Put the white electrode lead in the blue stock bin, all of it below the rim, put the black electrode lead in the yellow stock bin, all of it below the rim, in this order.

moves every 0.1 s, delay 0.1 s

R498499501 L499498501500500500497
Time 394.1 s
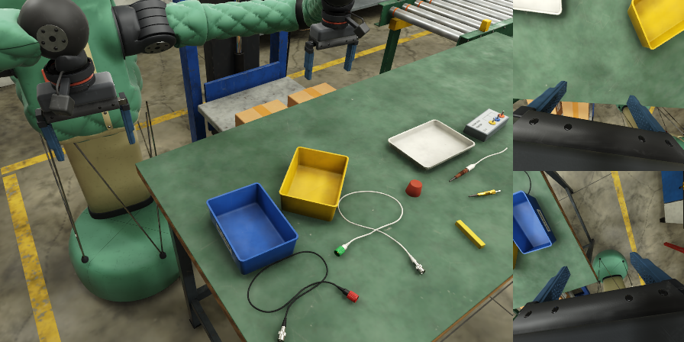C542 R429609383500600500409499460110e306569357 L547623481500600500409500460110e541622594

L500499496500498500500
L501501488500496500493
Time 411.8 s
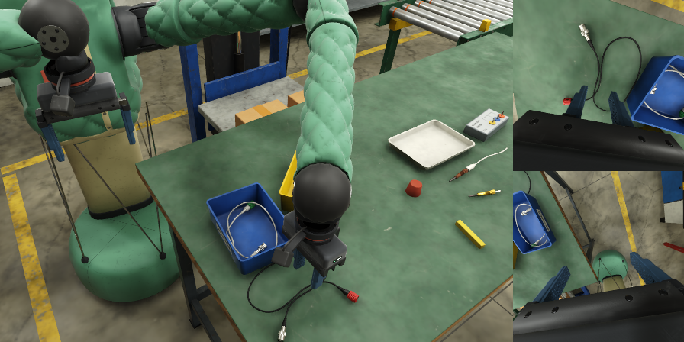C542 R429609383499600500409499459110e307568357 L524657349500600501444499583040e533569473

hold
L499505500
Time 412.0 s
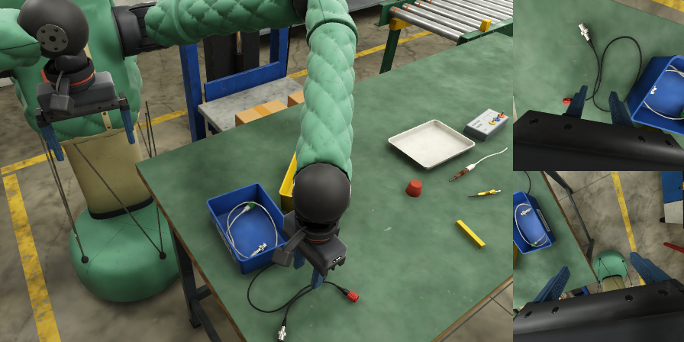C542 R429609383499600500409499460110e307568357 L524657350500600500444500583040e533569473

L499512500
L499521500
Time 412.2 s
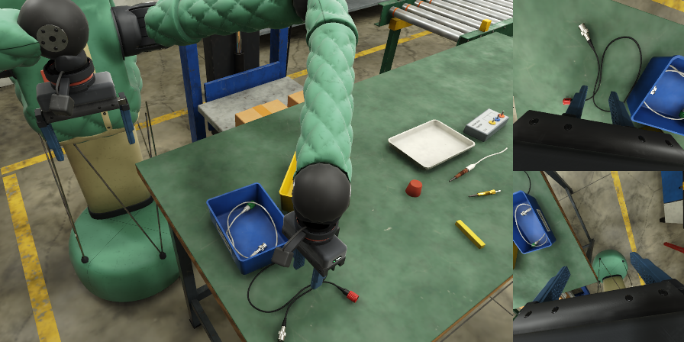C542 R429609383499600500409499460110e307568357 L524658349500600500444500583040e533570473

L499524500e495510486
L499522501e492504484
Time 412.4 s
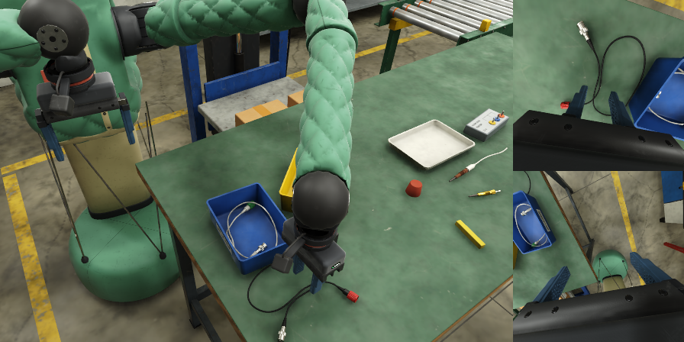C542 R429609383499600500409499460110e307568357 L524662349500600500443500582040e533572472

L499516501e492503485
L499509501e495506488
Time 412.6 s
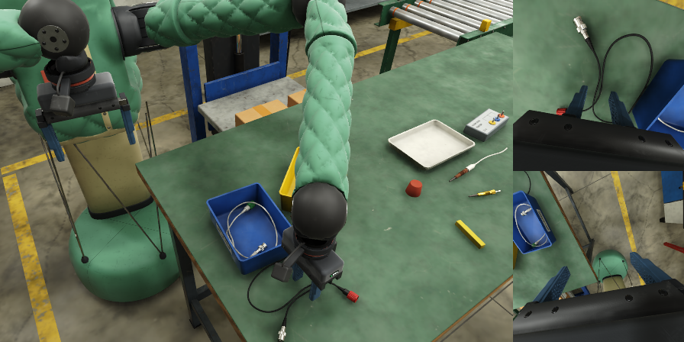C542 R429609383499600500409499460110e307568357 L524668349500600501444499583040e532571470

L499505501e496507489
hold
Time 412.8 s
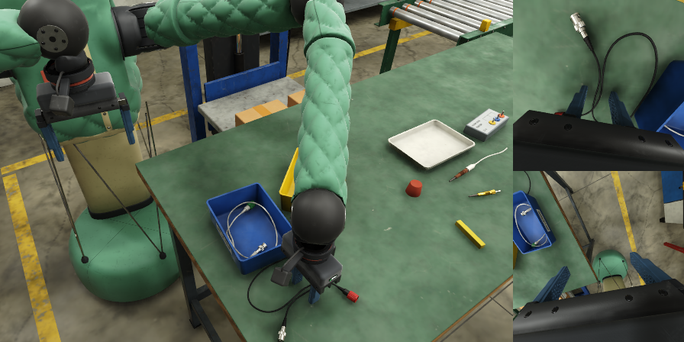C542 R429609383499600500409499460110e307568357 L524670349500600500443500582040e532571469

hold
hold
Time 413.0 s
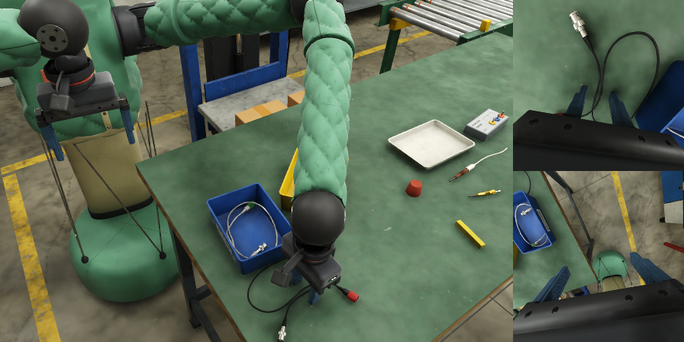C542 R429609383499600500409499460110e307568357 L524671349500600500443500583040e531571469

L499499500500500500460
hold
hold
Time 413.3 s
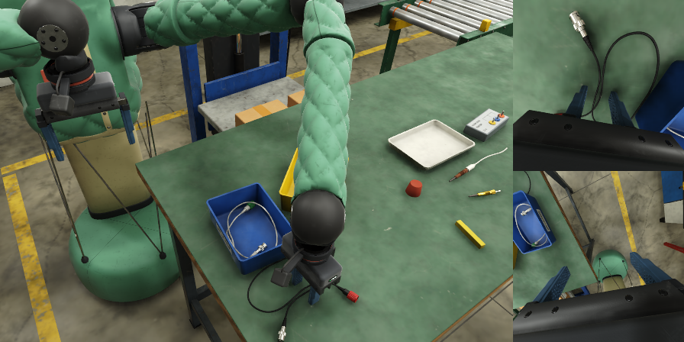C542 R429609383499600500409499460110e307568357 L524671349500600500443500583039e531571469

hold
hold
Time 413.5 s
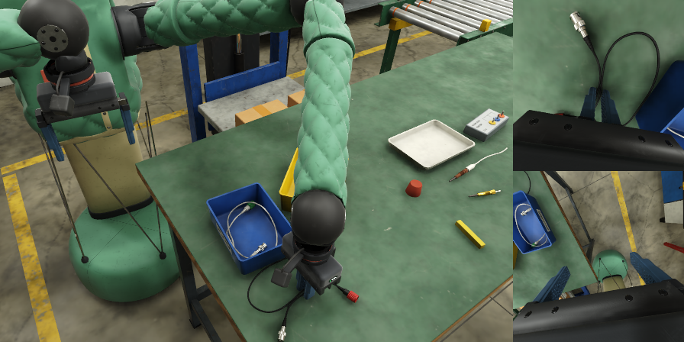C542 R429609383499600500409499460110e307568357 L524671349500600500444500583003e531571469

hold
hold
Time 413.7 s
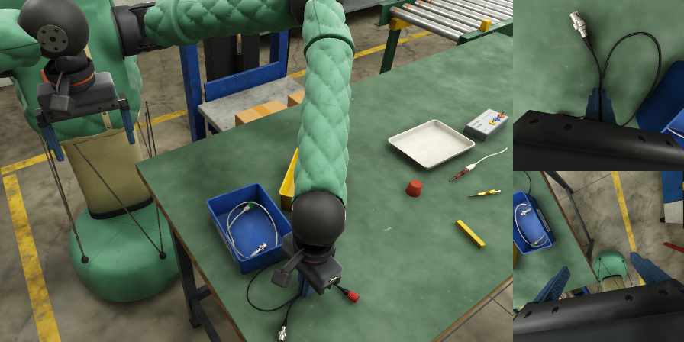C542 R429609383499600500409499460110e307568357 L525671349500600500444500583002e531571469

hold
L499494500
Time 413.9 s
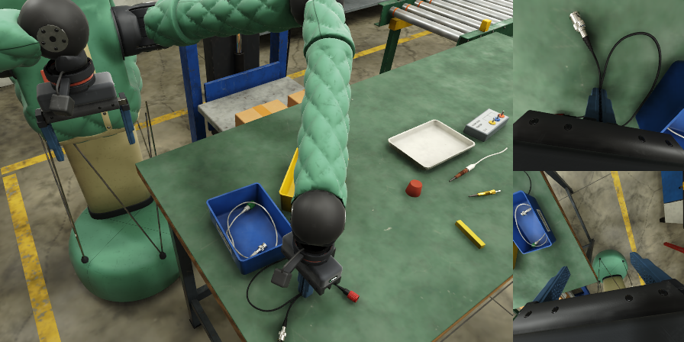C542 R429609383499600500409499460110e307568357 L524671349500600500444500583002e531571469

L499489499
L500480498
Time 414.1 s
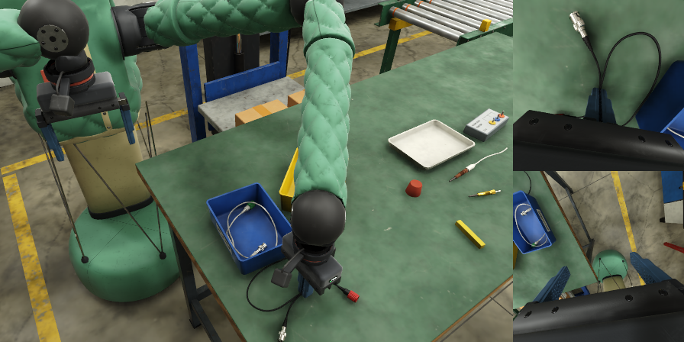C542 R429609383499600500409499460110e307568357 L525670349500600500444500583002e531571469

L500473498
L501464497499499499500
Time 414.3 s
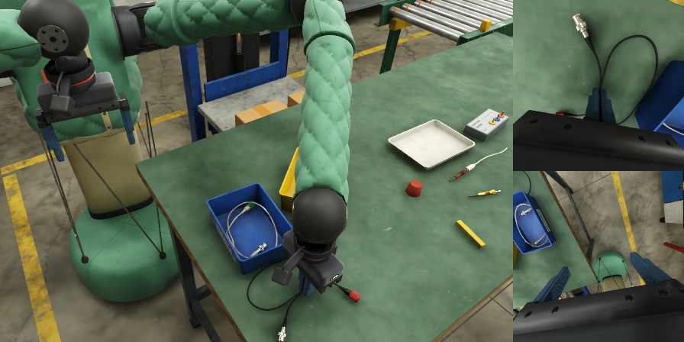C542 R429609383499600500409499460110e307568357 L525667349500600500444500583002e531569469

L501459496499497499500
L501454496498496498500
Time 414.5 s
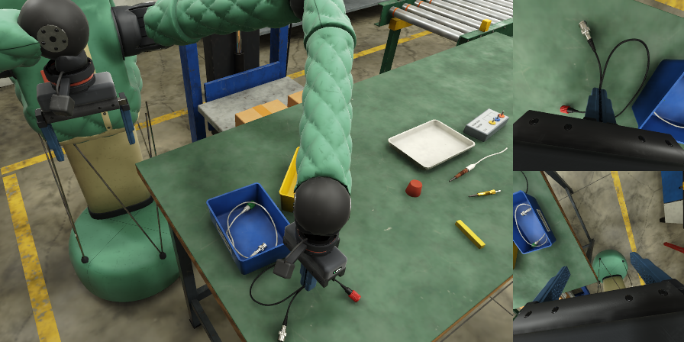C542 R429609383499600500409499460110e307568357 L525661348500600500443500582002e530567470

L500454498498495498500
L500451500497494497500
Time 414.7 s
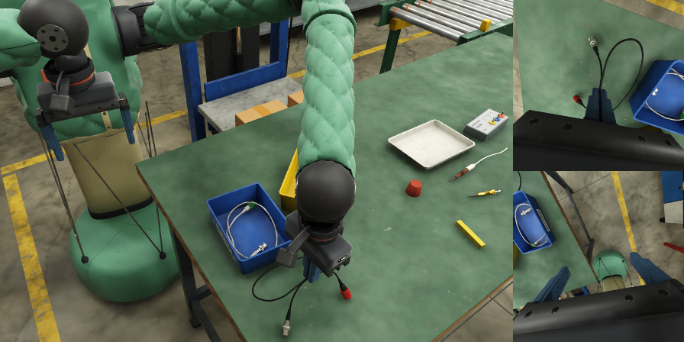C542 R429609383499600500409499460110e307568357 L526652347501600499441502581002e529563471

L501453503496493497500
L501456508496492496500
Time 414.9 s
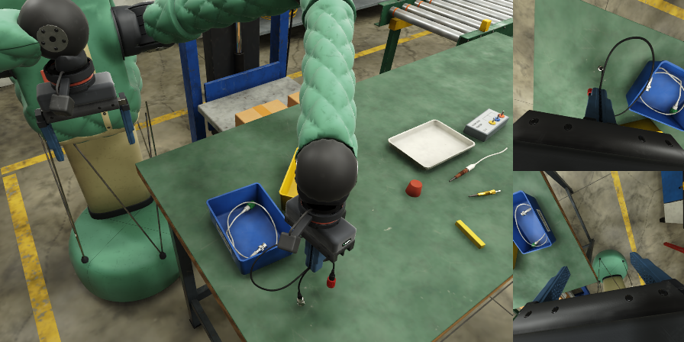C542 R429609383499600500409499460110e307568357 L526643347503600496438505578002e528558473

L503459515495490496500
L504467524495490495500
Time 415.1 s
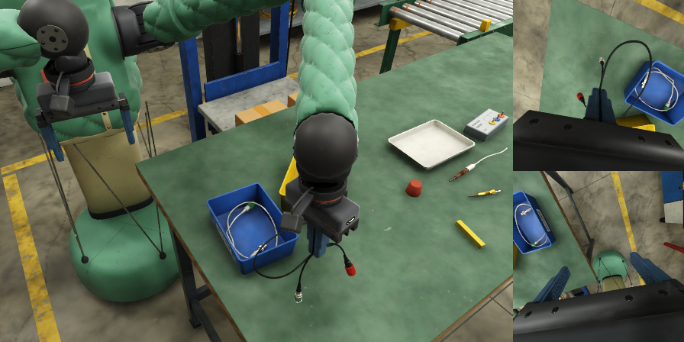C542 R429609383499600500409499460110e307568357 L526634348506600494433509574002e528553477

L506473533495490495500
L507481541496490495500
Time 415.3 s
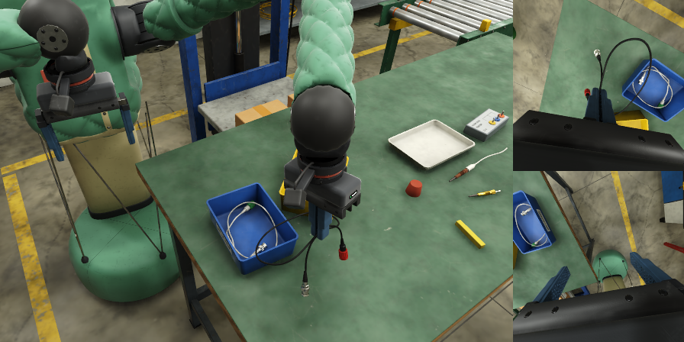C542 R429609383499600500409499459110e307568357 L527627352510599490429514569002e529549484

L508488547496490495500
L508494551497490495500
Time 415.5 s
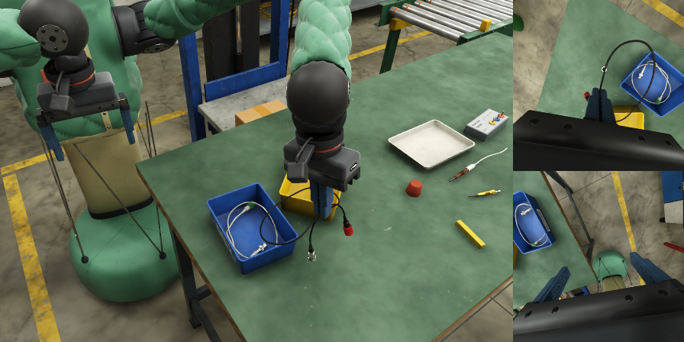C542 R429609383499600500409499460110e307568357 L529623360514598488424519563002e530545493

L509497553497490494500
L509499554497490494500e511503542
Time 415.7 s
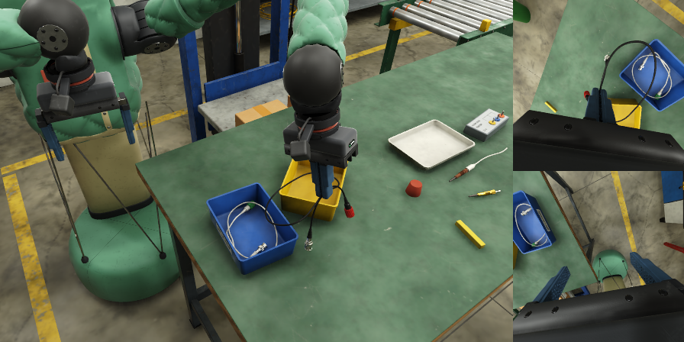C542 R429609383499600500409499460110e307569357 L531622370518597486421523557002e533544503

L509500554497490494500
L509500555498490495500
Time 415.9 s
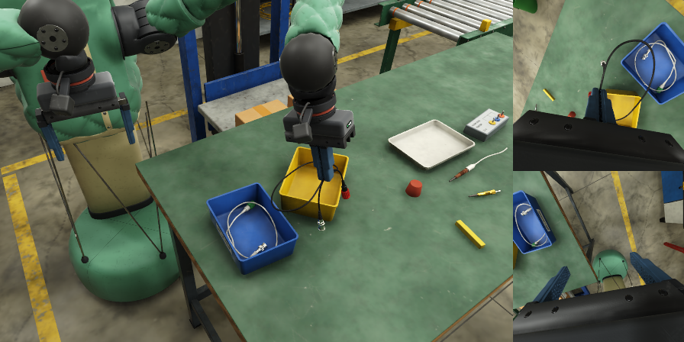C542 R429609383499600500409499460110e307569357 L533622381524596485418528551002e535543514

L509499554498491495500
L508499552498491494500
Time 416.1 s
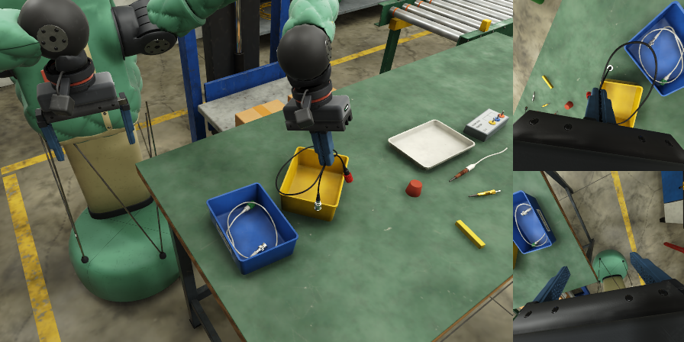C542 R429609383499600500409499460110e307569357 L535622392528595485416532544002e537545525

L508499549498491494500
L507498543499492495500e507514531
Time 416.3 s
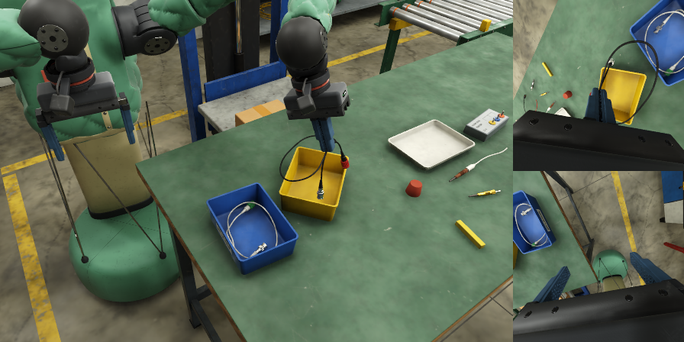C542 R429609383499600500409499460110e307569357 L537623403533593485415536538002e539547535

L506498535500494496500
L504499525500495497500
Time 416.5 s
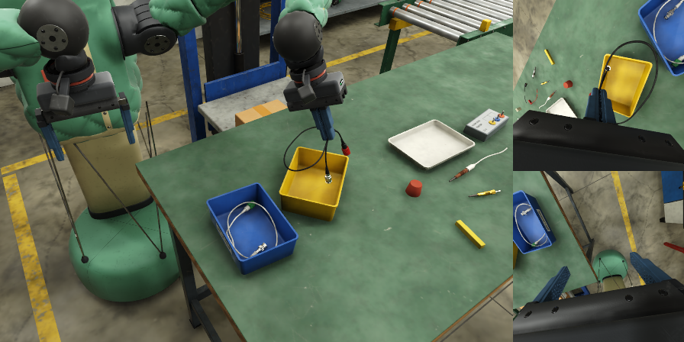C542 R429608383499600500409499460110e307569357 L539622412537592485414540533002e540550544

L502499516500497498500
L500498509500498499500
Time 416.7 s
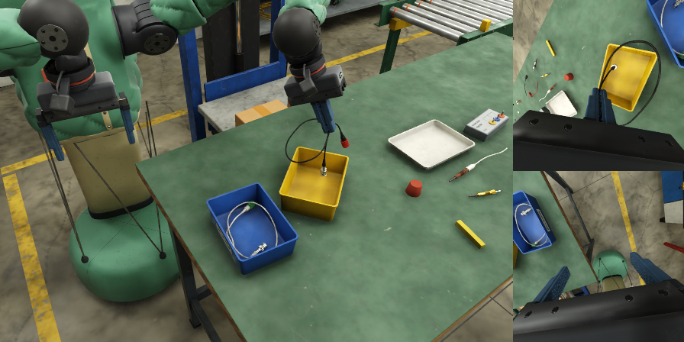C542 R429609383499600500409499460110e307569357 L540623418539591486414541530002e541552549

hold
hold
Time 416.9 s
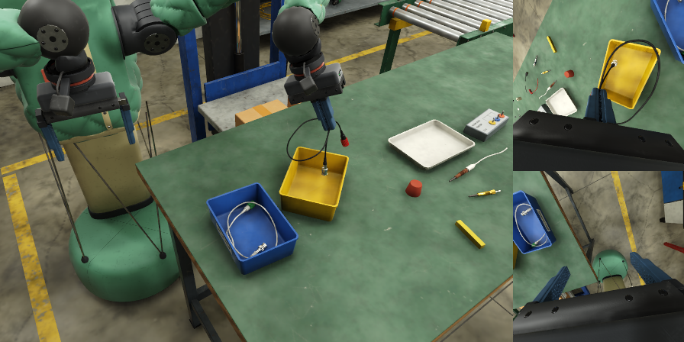C542 R429609383499600500409499459110e307569357 L540623420540591487414542528002e541553550

hold
hold
